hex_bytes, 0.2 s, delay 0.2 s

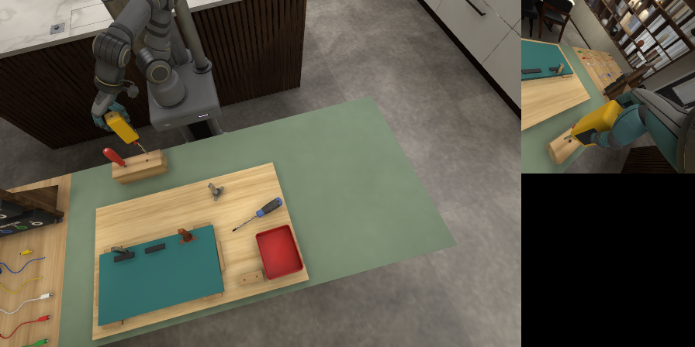R -466 590 453, 1 100 -1, -85 0 -53, 36, tips 13 14 104, 17 62 105, 3 63 105. Base. Camera 1774, -7 90 42, 100 8 0

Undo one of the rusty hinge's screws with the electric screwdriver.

A3E8FB8088127E8543BC5800800800800800800800800800800800800
